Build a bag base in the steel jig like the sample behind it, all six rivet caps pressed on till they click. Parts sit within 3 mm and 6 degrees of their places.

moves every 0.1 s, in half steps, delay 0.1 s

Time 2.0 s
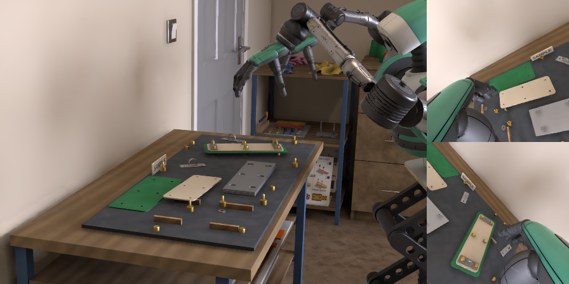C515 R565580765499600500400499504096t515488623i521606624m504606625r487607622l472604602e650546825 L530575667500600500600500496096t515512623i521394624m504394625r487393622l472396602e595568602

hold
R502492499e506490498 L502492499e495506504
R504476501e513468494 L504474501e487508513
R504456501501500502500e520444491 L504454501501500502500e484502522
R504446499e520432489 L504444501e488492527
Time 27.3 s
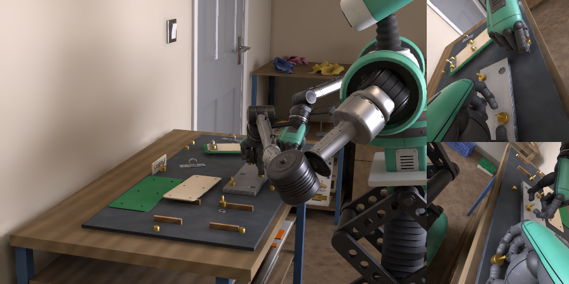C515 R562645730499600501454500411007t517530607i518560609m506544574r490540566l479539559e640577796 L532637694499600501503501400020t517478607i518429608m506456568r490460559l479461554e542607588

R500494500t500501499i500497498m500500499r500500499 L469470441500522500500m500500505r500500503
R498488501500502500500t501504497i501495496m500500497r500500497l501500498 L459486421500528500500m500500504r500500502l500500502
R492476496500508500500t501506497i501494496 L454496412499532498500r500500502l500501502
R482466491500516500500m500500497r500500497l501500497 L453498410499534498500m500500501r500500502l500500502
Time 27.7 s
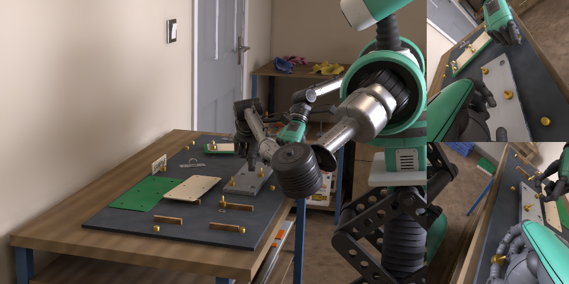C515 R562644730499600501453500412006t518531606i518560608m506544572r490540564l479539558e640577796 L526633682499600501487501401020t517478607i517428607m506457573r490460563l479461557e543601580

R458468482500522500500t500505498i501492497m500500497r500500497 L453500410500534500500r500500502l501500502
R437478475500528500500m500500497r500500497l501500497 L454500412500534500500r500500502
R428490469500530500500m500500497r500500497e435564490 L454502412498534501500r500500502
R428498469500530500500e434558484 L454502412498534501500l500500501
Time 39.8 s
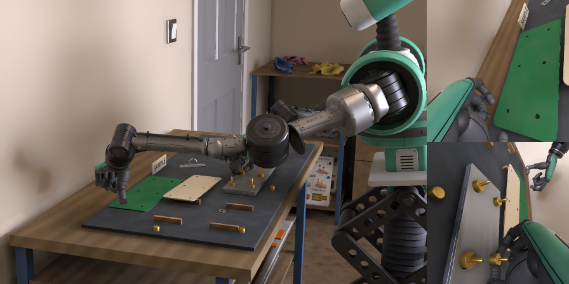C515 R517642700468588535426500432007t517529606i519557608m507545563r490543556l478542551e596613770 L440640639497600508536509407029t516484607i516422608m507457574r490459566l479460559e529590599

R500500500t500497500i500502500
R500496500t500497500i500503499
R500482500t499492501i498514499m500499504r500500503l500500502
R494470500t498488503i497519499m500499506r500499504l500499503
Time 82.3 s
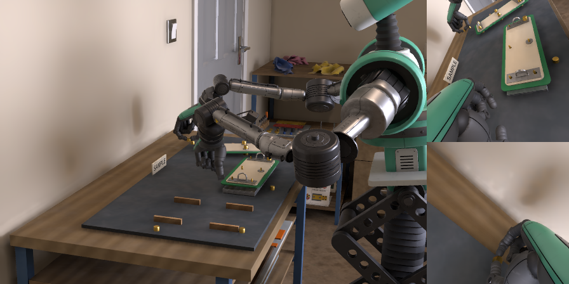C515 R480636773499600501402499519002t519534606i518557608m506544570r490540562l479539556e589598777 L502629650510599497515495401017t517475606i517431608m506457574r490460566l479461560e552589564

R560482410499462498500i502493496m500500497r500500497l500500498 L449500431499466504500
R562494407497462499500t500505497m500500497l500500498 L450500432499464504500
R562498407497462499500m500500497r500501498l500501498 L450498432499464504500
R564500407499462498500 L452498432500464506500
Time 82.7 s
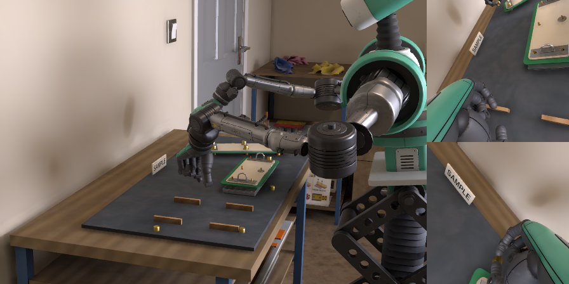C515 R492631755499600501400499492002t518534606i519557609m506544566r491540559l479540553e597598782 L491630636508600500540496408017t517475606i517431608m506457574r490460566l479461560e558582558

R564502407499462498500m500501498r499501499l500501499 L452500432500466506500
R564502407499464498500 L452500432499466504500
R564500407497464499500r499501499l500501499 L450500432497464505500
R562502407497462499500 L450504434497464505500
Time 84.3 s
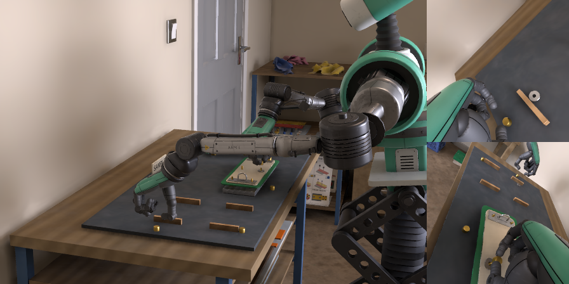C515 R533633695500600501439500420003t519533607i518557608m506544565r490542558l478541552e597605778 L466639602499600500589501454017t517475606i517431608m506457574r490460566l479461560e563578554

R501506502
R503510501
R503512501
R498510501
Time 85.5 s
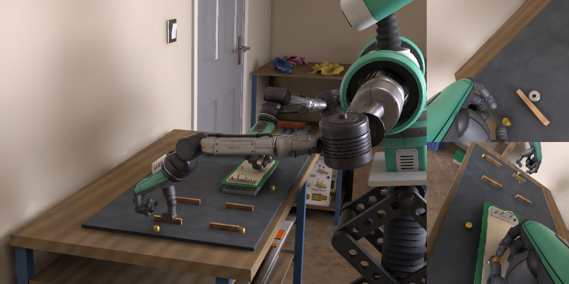C515 R533637695500600500439500421002t518533606i518557608m506544566r490542559l479540553e599606778 L466639602499600500589501454015t517475606i517432608m506457574r490460566l479461560e562578554

Rt500498500i500502500 L500526500i500505500
R500498500t501497501i500503500 L500516500t500499500i500505500e496498501
R502494499t500496500i499503500 Lt500498500i500505500
R502480499t500492501i499510499m500500503r500500502l500500502 Lt500497500i500505500
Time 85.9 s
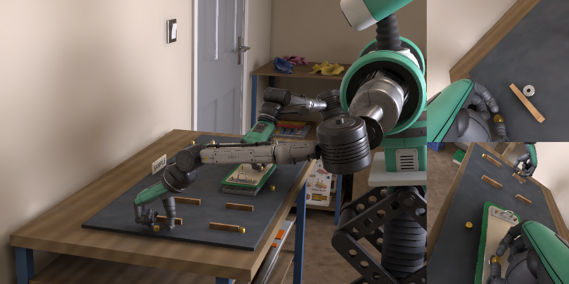C515 R533637695500600501439500421005t518531607i518559609m506544566r490542559l479540553e599607778 L466645602499600500589501454007t517470606i518439608m506457574r490460566l479461560e562580555

R497470505500502500500t499493499m500500505r500500503 Lt500496500i500505500
R482472534500514500500t499497499m500500506r500500503 Lt500496500i500505500
R467482566500526500500m500500505l500500502 L500498500t500500499i500501499
R457490586500534500500r500500502 L500494500t501498498i501503497m500500499r500500499l500500499
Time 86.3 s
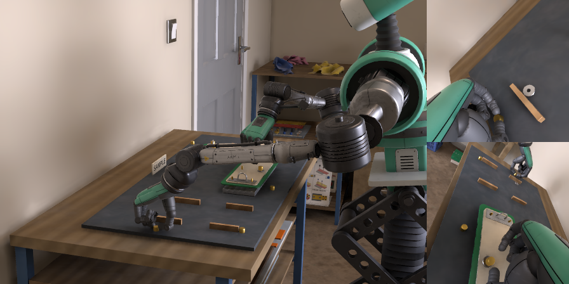C515 R530632699500600501434500425017t518524606i517569608m506544572r490542562l478540556e600604780 L466645602499600500589501454003t517467607i518443609m506457574r490460566l479461560e562579555

R453496592500536500500r500500502l500500502 L501484502500502500500t501495497i501506496m500500497r500500497l501500497
R452498594500536500500l500500502 L505466509500510500500
R452500594500536500500r500499501 L513452521500518500500t500497498i501504498m500500497r500500497l501499497
R452500594501538502500r500499501 L530452547500526500500t500499498i501503498m500500497r499500497l500500498
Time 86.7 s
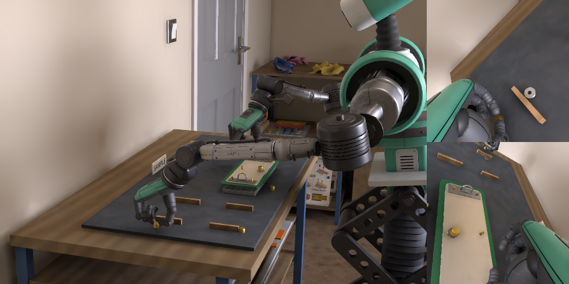C515 R521631719500600500417500444017t517525606i517569608m506544574r490542564l478540558e605601785 L466640603499600500587501450002t518467607i518443608m506456571r491460563l479461557e562577554

R452500594501538502500m500500501l501499501 L545458571499530498500t500499499m500500497l500500498
R452498596502536499500r500499501 L554472585499534498500m500500497r500499498l500499498
R452498594502536499500 L557486588500534500500
R452498594501538502500r500499501 L558496590502534499500r500499499
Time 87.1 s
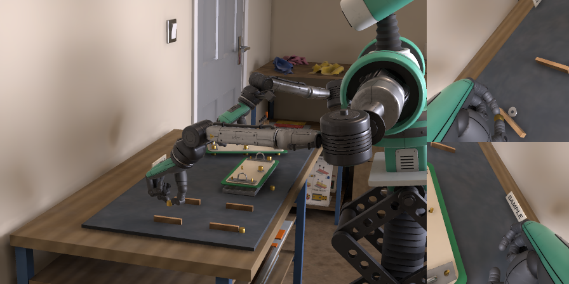C515 R512631736500600500406500465017t517525606i517569608m506544574r490541565l479539559e606599786 L474633616499600499575500434003t518467606i519443608m506456568r490460560l479460555e562576554

R452500594501538502500 L558500590502534499500m500499499r500499499l500500499
R453500594500536500500 L558500592499534498500
R453500592502536499500e480488496 L558500590499534498500
R451500592503536501500 L556500591502534499500
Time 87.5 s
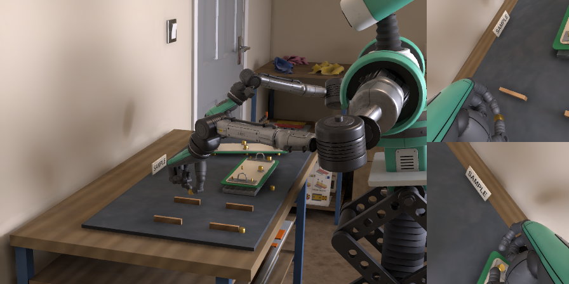C515 R502631756500600500400500491017t517525606i517569608m506544575r490540566l479539559e605598786 L487633635499600500557500418003t518467607i519443608m506456566r490458559l478459553e560580556

R452500594503536501500 L556500591502534499500l500500501
R453502594501538502500 L558500590500534500500
R452504594501538502500 L556498591500534500500
R453514592503536501500 L558500592500534500500
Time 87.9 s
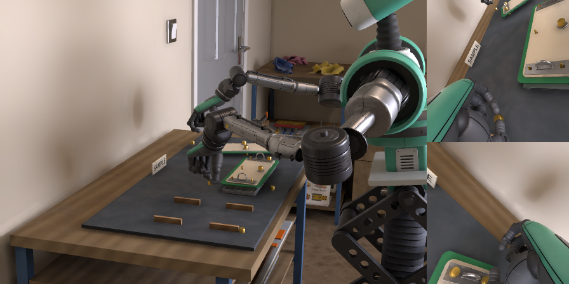C515 R492631776500600500402500518017t517525606i517569608m506544575r490540566l479539559e599596784 L499633654499600500535500406003t518467607i519443608m506455566r490458559l478459554e554588562

R455524585503536501500 L555500589502534499500
R467534560503530501500t500500501 L545500571502528499500e469524544
R482536534503520501500 L532498551500520500500
R492524513503510501500 L520498527
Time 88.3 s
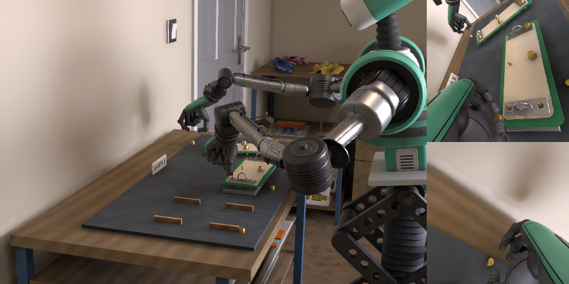C515 R483636793500600500409500542017t517525606i517569608m506544575r490540566l479539559e590595779 L510633672499600500512500401003t518467607i519443608m506455566r490458559l478459554e547596572

hold
R499500498500502500500 L502500499502500499500m500500501
R501500497500500500500 L499500498
hold
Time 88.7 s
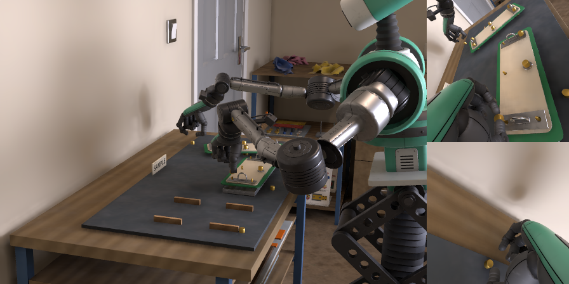C515 R482639795500600501411500546017t517524607i517569608m506544575r490540566l479539559e589596778 L512633675499600500508500400003t518467607i519443608m506455566r490458559l478459554e545597575

hold
hold
L499504498
L501510497
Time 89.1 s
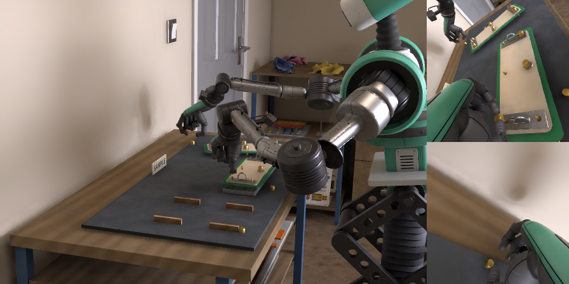C515 R482639795500600501411500546017t517524607i517569608m506544575r490540566l479539559e589596778 L512633675499600501508501400003t518467607i519443608m506456567r490458559l478459554e545597575

L500514500
L498512501
L498510501
L500508500
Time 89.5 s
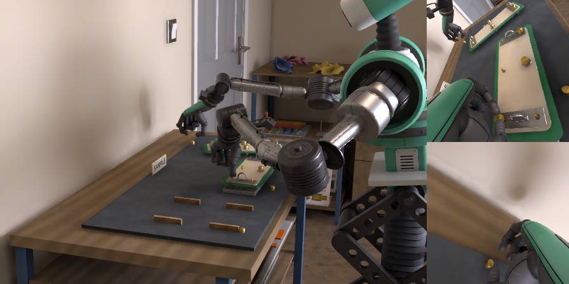C515 R482639795500600501411500546017t517524607i517569608m506544575r490540566l479539559e589596778 L512635675499600501508501400003t518467607i519443608m506456567r490458559l478459554e546598575

hold
hold
hold
R500514500t500505500i500495500 Li500501499
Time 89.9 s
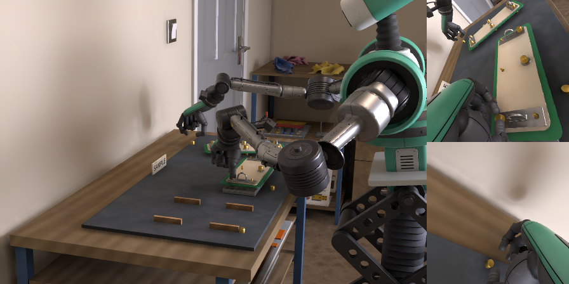C515 R482639795500600501411500546017t517524607i517569608m506544575r490540566l479539559e589596778 L512636675499600501508501400003t518467606i519443608m506456567r490458559l478459554e546598575

R500528500 L502502499t501500500i500501500
R500534500i500495500 Lt500501500i500499500
R500526500t500502500i501495500 Lt500502500i500498500
R500514500i501495500 L500500500t500503501i500497500
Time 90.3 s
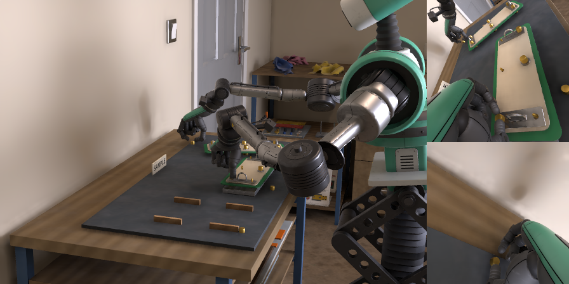C515 R482645795500600501411500546009t517530607i518563608m506544575r490540566l479539559e589598777 L512636675499600501508501400004t518468606i519442607m506455567r490458559l478459554e546598575

Rt500502500i501495500 L500494500t500504500i500497500
Rt500503499i500495500 L500480500t499508501i499490500m500501503r500500502l500500502
Rt500504499i500495500 L496472495500498500500t499509501i498489500m500501505r500500503l501501504
Rt500504500i500497500 L477478468500482500500t499505500m500501505r499499503
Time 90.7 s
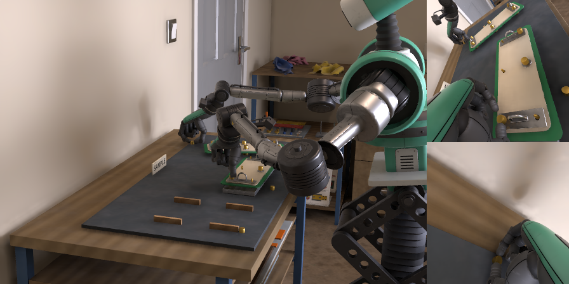C515 R482646795500600501411500546004t517532606i518558608m506544575r490540566l479539559e589598777 L512633675499600500508501400017t517476607i518432608m506456570r490458561l478460556e546597574

Rt500501499i500498498m500500499 L456490437500464500500m500500504r500500502l501501503
R502494499t501503498i501496497m500500497r500501498l500500498 L443498418500454500500r500500502l500500502
R501484497500498500500t501505497i501494496r500500497 L437500414500450500500l500500501
R504466494500490500500m500500497r500500497l501500497 L436500412500450500500r500500502l500500501
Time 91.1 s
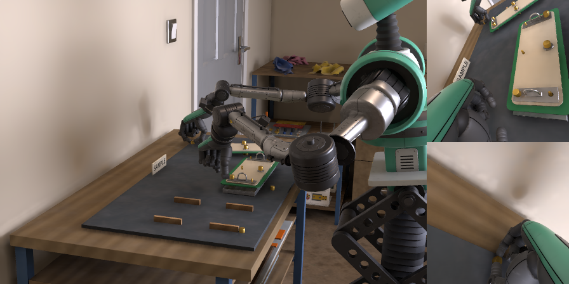C515 R482645795500600501411500546003t518533606i518557608m507544573r490541565l479539558e589598777 L502632662499600500533501406020t517478607i517429608m506457574r490458563l479461559e550593567

R511450484500478500500t500502498i501496498m500500497r500500497 L436500412500450500500r500501501
R527444461500466500500t500500499i501498499m500500497r500500497l501501498e534486531 L436498412498450501500
R542450435500458500500t500501499m500500497r500500497l500500498e545490533 L436498412498448501500r500501501
R553466419500454500500i501497498m500500497l500500498e553496531 L437500414500448500500
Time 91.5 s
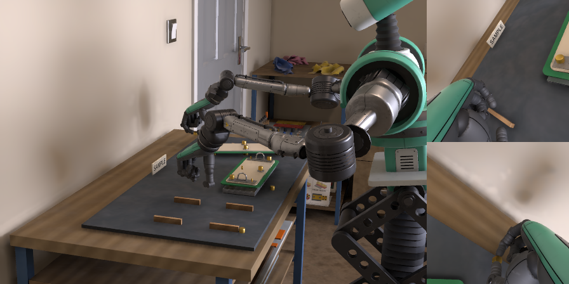C515 R486635789500600501404499529003t518533606i519558608m507544569r490540561l479540555e592596781 L489632643500600500565500424020t517478607i517429608m506456574r490459565l479461560e557585559

R557480411497454499500t500502499i500496498m500500497r500501498l500501498 L436504412500450500500r500501501
R559492411497454499500t500503498i500495497m500500497r500501498l500501498 L437512414498450501500
R558498409497452499500r500501498l500501498 L441520419498452501500
R558500409499452498500t500504498i501494497m500501498r499501498 L457532441499460503500
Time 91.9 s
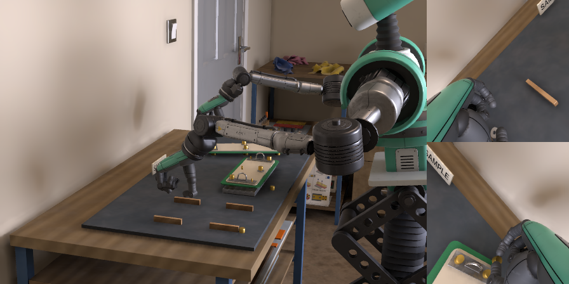C515 R497631771499600501400499496003t518533606i518558608m507544565r490541559l479540553e603596786 L475634625500600500588500453020t517478607i517429608m506456574r490460566l479461560e559581556

R558500409499454498500m500501498l500501499 L475536464499470503500
R558500409497454499500r500501499l500501499 L490524484500484500500
R558500409497452499500i501494496r500501499
R559500411497452499500 L501500502
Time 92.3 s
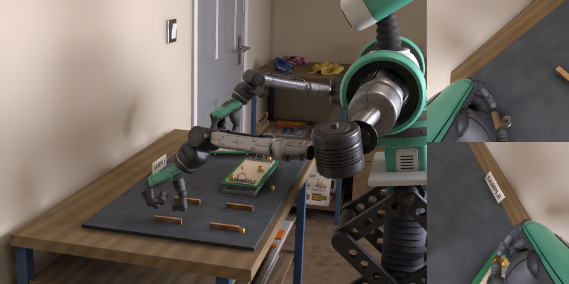C515 R509631752499600501407500463003t518533606i518558608m507545563r490542557l478542551e610596788 L470640618500600500595500470020t517478607i517429608m506456574r490460566l479461560e560583556

R560502410499454498500 L501500502
R558504409499454498500
R555504412497456499500
R546508430497462499500
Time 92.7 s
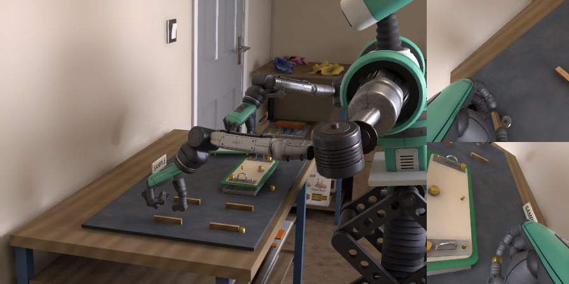C515 R521632733499600501424500435003t518533606i518558608m507545563r490542556l478542551e612597788 L470640618500600500595500470020t517478607i517429608m506456574r490460566l479461560e559583557

R534508451497472499500
R518506473500486500500t499503498i501495497r500501499
R505502490500496500500t499500499i501496498r500501500
Ri501497498m500500502r500500501l500500501
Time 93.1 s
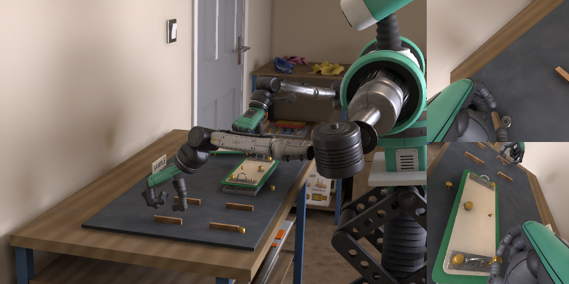C515 R527633724499600501436500423003t518533606i518558608m507545563r490543556l478542551e611599787 L470640618500600500595500469020t517478607i517429608m506456574r490460566l479461560e559583557

Rr500499502l501499502
R500500500m500499503r500499502
R501506502
R503512501
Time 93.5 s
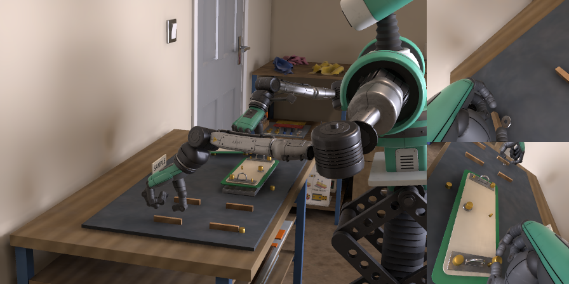C515 R527634724500600500436500423003t517533606i519557608m507544566r490542558l479541553e611599787 L470640618500600500595500469020t517478607i517429608m506456574r490460566l479461560e559583557

R501512502
R498512501
R498510501
R500508500e501496502
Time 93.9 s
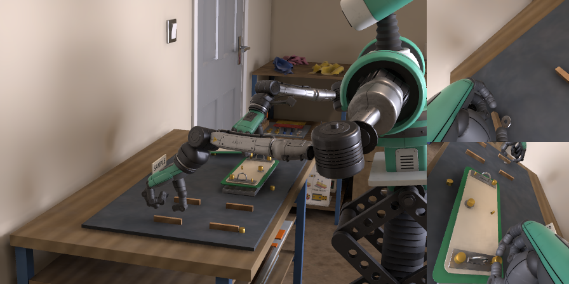C515 R527636724500600500436500423003t517533606i519557608m507544566r490542559l479541553e612600787 L470640618500600500595500469020t517478607i517429608m506456574r490460566l479461560e559583557

hold
hold
hold
Ri500499500 L500516500t500495500i500505500
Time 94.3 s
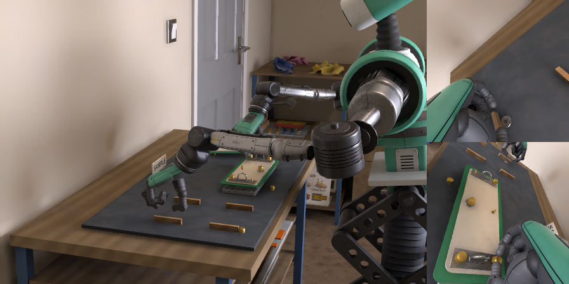C515 R527637724500600500436500423003t517533606i519557607m507544566r490542559l479541553e612599787 L471640618500600500595500469020t517478607i517429608m506456574r490460566l479461560e559583557

R500502500i500499500 L500530500
Rt500499500i500501500 L500534500i501505500
R500500500t500498500i500502500 L499524498i501505500
R502498499t500496501i500503500 L500514500t501498499i501505500
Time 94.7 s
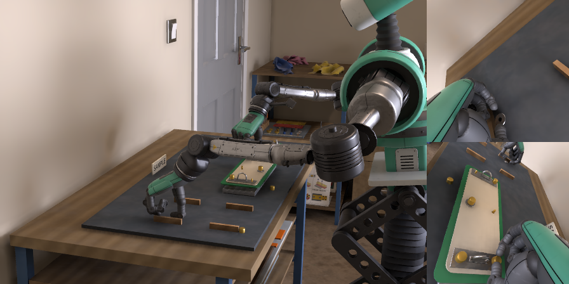C515 R527637724500600500436500423004t517532606i519558608m507544566r490542559l479541553e612600787 L470645618500600500595500469013t517473607i518434608m506456574r490460566l479461560e559584557

R502494499t500496500i500505500m500500501r500500501l500500501 Li500505500
R500482500t500492502i499510500m500500504r500500502l500499503 Lt500497500i500505500
R501470496t499495500m500500506l500499504 Lt500497500i500505500
R508464472504496505500t500497500i499505500m500500505r500500502l500499504 Lt500496500i501505500
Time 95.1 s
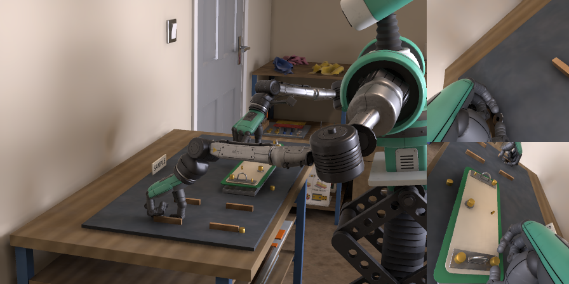C515 R527634724500600500436500423017t517524607i518568608m507544570r490542560l479540556e611599788 L470646618500600500595500469007t518470607i518440608m506457574r490460566l479461560e559585557

R515466444510492511500i499502500m500500504r500500502l501499503 Lt500499499i500502499
R521478417515490518500l500500502 L501494497t500496497i501504497m500500498r500500498l500500498
R526492401516488522500r500500502l500500502 L502486499t500494496i501505496m500500497r500500497
R529498393517488524500r500500502l500500501 L504466505499508503500t500495497m500500497r500500497l501500497
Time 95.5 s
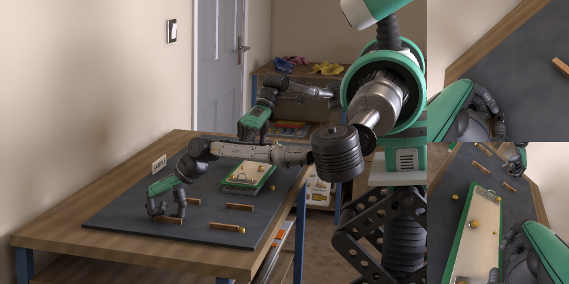C515 R530629712490599508440500420018t517524606i517570608m507544574r490542562l479539559e607600786 L470645618500600500595500470006t518469606i518440608m506456573r490460565l479461559e559585557

R529500393517488524500 L510452516500518500500m500500497r500500497
R529502393515488525500r500499501 L521446537500528500500m500500497r500500497l501499497
R528506396515488525500r500499501 L534450558500536500500m500500497r500500497
R526516403512488523500 L543464572500538500500
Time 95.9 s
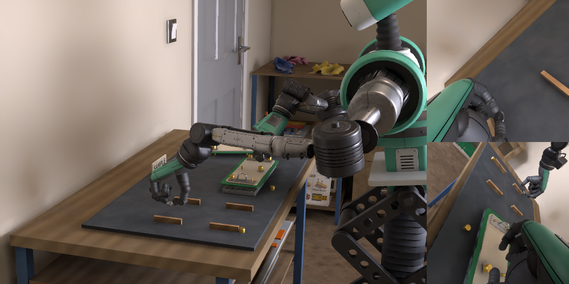C515 R536630687470593518449500414018t517524606i517570608m507544574r490541565l478539559e594609773 L475635625499600500588501452006t518469606i518439608m506456568r490460560l479460555e559582556

R523528416511488521500r500499501 L548478579500538500500m500500497r500499497l500500498
R513542451507492515500 L551490582500538500500e484514514
R505546484505496509500 L551496584499538498500m500500497l500500498e479518518
R503532501r500500501 L550498585501538497500r499499498l500499498
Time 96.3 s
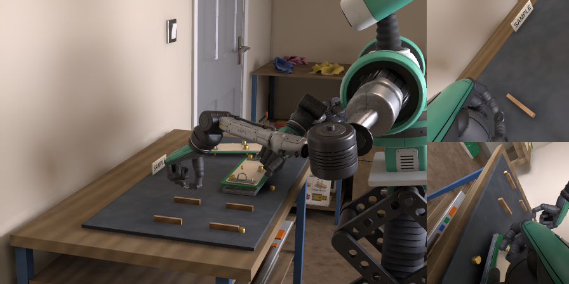C515 R539636675459588522453500411018t517524606i517570608m507544574r490540565l478539559e590614765 L484632640499600499574501433006t518469606i518439608m506456565r491459558l479460553e557584558

L550500585502538499500
L551500582500538500500m500499499r499499499
L550500580500538500500
R500500500 L548500581502538499500m500499499r500498499l500499499
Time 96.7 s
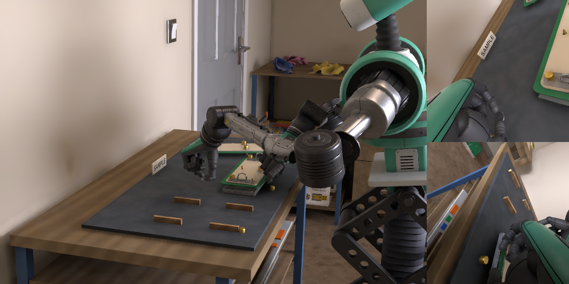C515 R539638676458588522454500411018t517524606i517570608m507544574r490540566l479539559e592615765 L494632657499600499553500415006t518469606i518439608m506456564r490458556l478459551e552590564

L549500583502538499500
L549500583500536500500
L551500582500536500500
L551500582500538500500
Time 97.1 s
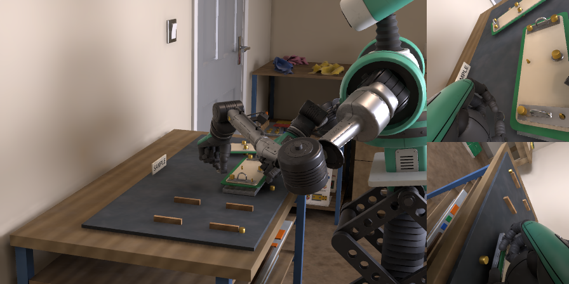C515 R539639676458588522454500411018t517524606i517570608m507544574r490540566l479539559e592615765 L506632677499600500524500403006t518469606i518439608m506455563r490457556l478458551e544598577

L551500582499538498500
L549502583500538500500
L548504579502536499500
L539506565502530499500e481508557
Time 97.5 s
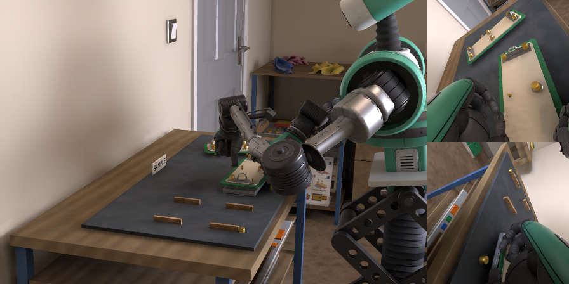C515 R539639676458588522454500411018t517524606i517570608m507544574r490540566l479539559e592615765 L515632692499600500500500400006t518469606i518439608m506455563r490457556l478458550e539602588

L528508545500522500500
L514506523
hold
hold
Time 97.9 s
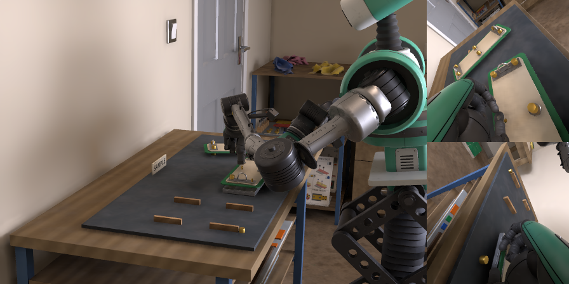C515 R539639676458588522454500411018t517524606i517570608m507544574r490540566l479539559e592615766 L520634700499600500487500401006t518469606i518439608m506455563r490457556l478458550e536604597

hold
hold
L499504498
L497508497
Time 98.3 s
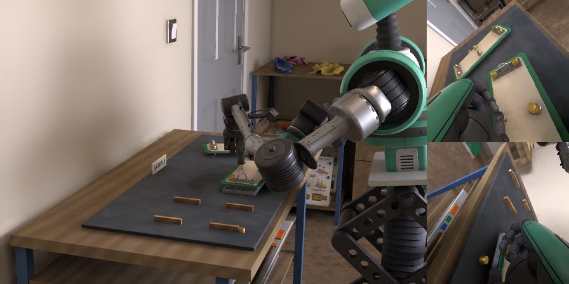C515 R539639676458588522454500411018t517524606i517570608m507544574r490540566l479539559e592615766 L520634700499600500487500401006t518469606i518439608m506455563r490457556l478458550e536604597

L497512497
L500512500
L500514500
L500516500
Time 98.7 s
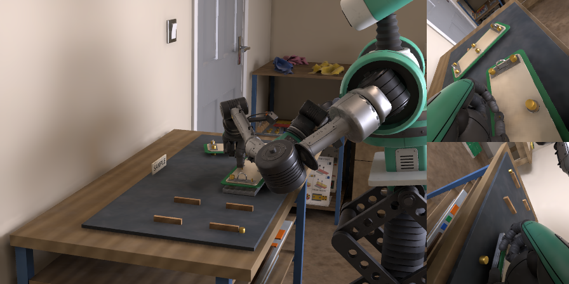C515 R539639676458588522454500411018t517524606i517570608m507544574r490540566l479539559e592615766 L520636700499600500487500401006t518469606i518439608m506455563r490457556l478458550e537604597

hold
hold
hold
hold
hold
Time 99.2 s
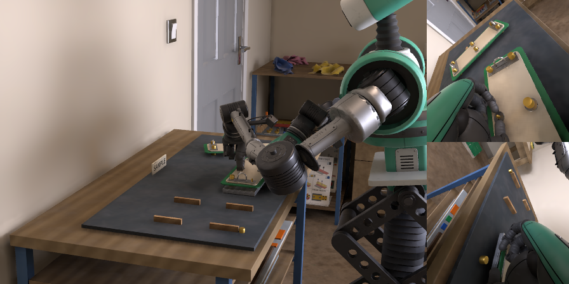C515 R539639676458588522454500411018t517524606i517570608m507544574r490540566l479539559e592615766 L520638700499600500487500401006t518469606i518439608m506455563r490457556l478458550e537605597

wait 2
R500514500t500505500i500495500 Lt500498499i501504499
R500528500 Lt499500500i500501500
R500532500i500495500 Lt500501500i500499500
R502526499t500502500i500495500 Lt500502500i499498500
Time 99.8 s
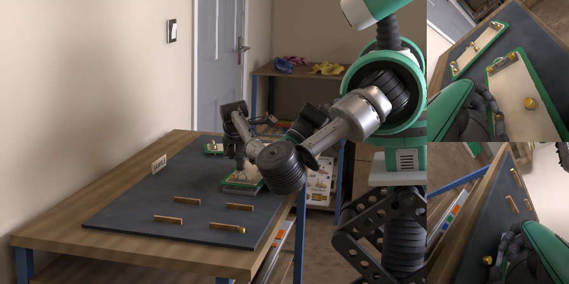C515 R539641676458588522454500411013t517527607i517566608m507544574r490540566l479539559e593616766 L520638700499600500487500401006t518469607i518439608m506455563r490457556l478458550e537605597

R501514502i500495500 Lt500503500i499497500
Rt501502500i501495500 L500494500t499507501i499492500m500501505r500502504l500502504
R500500500t501503500i501495500 L500482500t499505500i499493499m500501506l500501503
Rt500504500i501495500 L501468496m500500506r500502507l501502505
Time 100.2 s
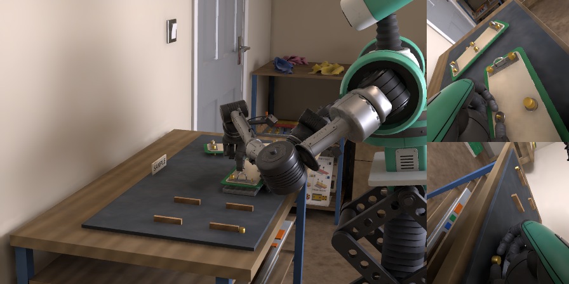C515 R539645676458588522454500411007t517530607i518560608m507544574r490540566l479539559e595616766 L520638700499600500487500401012t517472607i517435608m506456564r490457556l478458551e537605597

Rt500504500i501495500 L501460470500496500500m500500506r500501504l501501502
Rt500500499i500499499 L499458439500490500500m500500505r500500504l500500502
R501494497t500502498i500497497m500500499r500500498l500500499 L498468412500486500500r500500502l500500502
R499486498t501505497i501495496m500500497r500500497l501500497 L497482398499484498500m500500502r500500502
